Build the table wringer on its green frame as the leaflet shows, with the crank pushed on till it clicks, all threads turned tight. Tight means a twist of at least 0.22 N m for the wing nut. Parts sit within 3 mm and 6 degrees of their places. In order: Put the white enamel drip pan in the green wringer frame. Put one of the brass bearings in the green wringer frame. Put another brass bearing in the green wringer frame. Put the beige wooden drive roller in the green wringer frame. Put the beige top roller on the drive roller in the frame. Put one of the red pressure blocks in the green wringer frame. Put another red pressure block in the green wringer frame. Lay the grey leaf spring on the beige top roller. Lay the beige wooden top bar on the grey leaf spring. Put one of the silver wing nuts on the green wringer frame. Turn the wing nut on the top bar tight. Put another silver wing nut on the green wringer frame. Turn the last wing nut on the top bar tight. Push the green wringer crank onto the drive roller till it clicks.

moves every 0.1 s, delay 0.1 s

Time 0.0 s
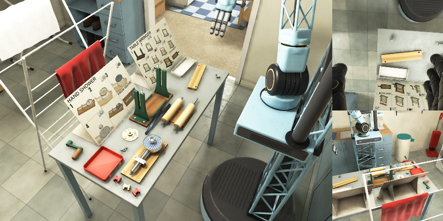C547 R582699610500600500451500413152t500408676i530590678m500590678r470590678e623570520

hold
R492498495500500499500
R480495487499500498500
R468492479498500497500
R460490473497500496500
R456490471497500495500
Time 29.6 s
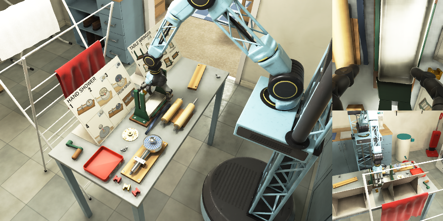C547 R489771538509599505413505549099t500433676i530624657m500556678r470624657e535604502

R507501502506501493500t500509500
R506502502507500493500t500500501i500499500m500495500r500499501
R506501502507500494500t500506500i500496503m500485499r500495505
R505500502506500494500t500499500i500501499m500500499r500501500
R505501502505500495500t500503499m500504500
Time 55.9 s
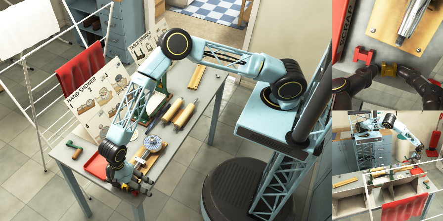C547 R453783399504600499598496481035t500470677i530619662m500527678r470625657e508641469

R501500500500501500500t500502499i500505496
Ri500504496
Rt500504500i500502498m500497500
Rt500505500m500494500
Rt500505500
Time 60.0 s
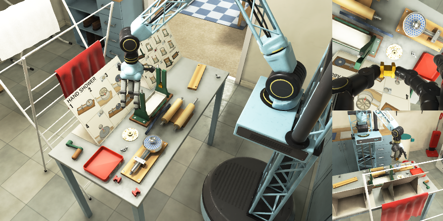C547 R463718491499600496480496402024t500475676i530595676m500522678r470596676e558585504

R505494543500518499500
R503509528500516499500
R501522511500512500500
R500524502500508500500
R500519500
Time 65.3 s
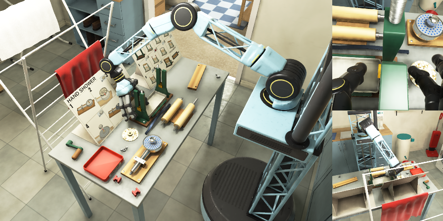C547 R463763506551579466449496414122t500426682i530592678m500571684r470592678e522642526

Rt500488495m500515495
Rt500494497
R500498500
R500487501501500501500
R501475502502500503500m500501500
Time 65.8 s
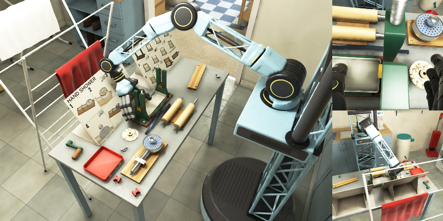C547 R463762507551579465449496414152t500408676i530591678m500590678r470590678e523642526

R502464502503500507500
R502459501505500510500
R502458500507500512500
R502460499508500514500
R502461499509500515500
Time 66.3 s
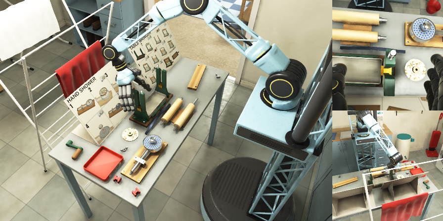C547 R464742507537589474450495414152t500407676i530591678m500591678r470590678e536614522

R503461499509501514500t500502500i500498500m500498500r500498500
R503459499508502513500t500505500i500494500m500495500r500495500
R502457500507504512500t500508500i500491500m500492500r500492500
R502455500506509507500t500510500i500490500m500490500r500490500
R504456499505513503500t500511500i500490500m500490500r500490500
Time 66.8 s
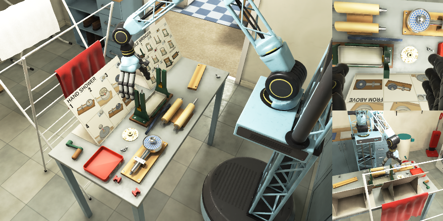C547 R464723507515598486448496415150t500412676i530585679m500585678r470585678e552593514

R511466499504515500500t500509500i500490500m500490500r500489500
R521477499503516500500t500507499i500490499m500490499r500489499
R533490498503517500500t500506499i500490499m500489499r500489499
R542499497503517500500t500506500i500490500m500489500r500489500
R546504496503516501500t500507500i500490500m500490500r500489500
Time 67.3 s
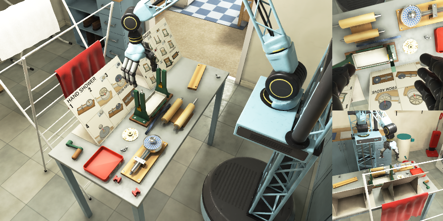C547 R476707506508599491423500436117t500426676i530567678m500567678r470566678e570577502

R548505497503516501500t500508500i500489500m500489500r500489500
R547506497503516501500t500509500i500488500m500489500r500489500
R545507496502516500500t500510500i500488500m500488500r500489500
R542510496502516500500t500510500i500488500m500488500r500488500
R539513497502516501500t500510500i500489500m500488500r500488500
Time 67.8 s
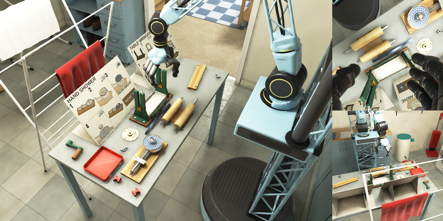C547 R498711505504600494409501460093t500436676i530552678m500552678r470551678e584568493

R535517497502516501500t500510500i500489500m500489500r500489500
R531520498502516501500t500510500i500495500m500495500r500495500
R525524498502516501500t500510500i500495500m500495500r500496500
R522528499502516501500t500511500
R518532499502516502500t500511500m500498500
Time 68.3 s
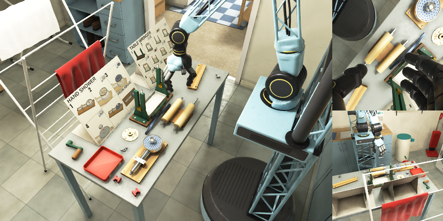C547 R516721503500600498401499490067t500449676i530539678m500539678r470539678e591565488

R514535499502516502500t500502500i500498500m500498500r500498500
R510539498502516502500t500501500i500499500m500499500r500500501
R506542499501516503500t500503500
R503545499501516503500t500503499i500499500r500499500
R501546500501516503500t500507498i500497499m500497499r500497499
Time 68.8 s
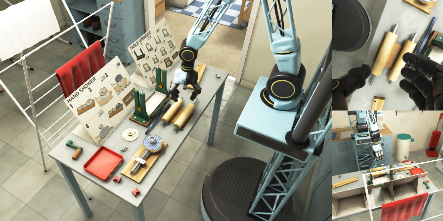C547 R523741503496600501402496521057t500457676i530537678m500537678r470537679e579570491

R501545499501516503500t500503500i500501500m500501500r500500499
R501541500502515503500i500501500m500501500r500501500
R500532500502511502500
R499522499501507502500
R500512500500504501500
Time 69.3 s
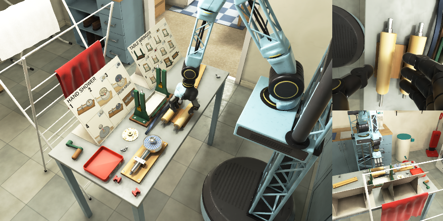C547 R523764503493600504412491547052t500461676i530537678m500537678r470537678e555583490

R501505501500502501500
R500502500
hold
hold
hold
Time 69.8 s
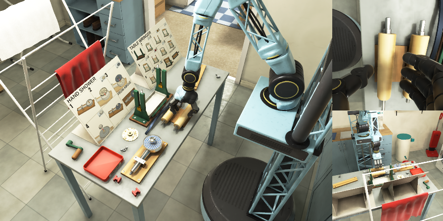C547 R523767503491599505414490550052t500461676i530537678m500537678r470537678e551585491

R502508505
R504516509500500499500
R504516509
R504512507
R504510506
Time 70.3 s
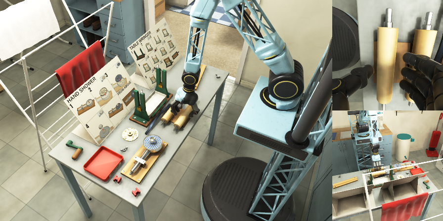C547 R525773506492600505414491550052t500461676i530537678m500537678r470537678e547589494

R503510506
R503509505
R503509504
R503509504
R502508505
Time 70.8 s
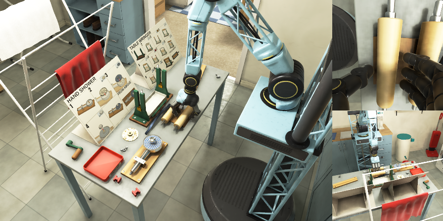C547 R527779509492600505414491550052t500461676i530537678m500537678r470537678e542595499

R502505503
R501502502
R501501501
hold
hold
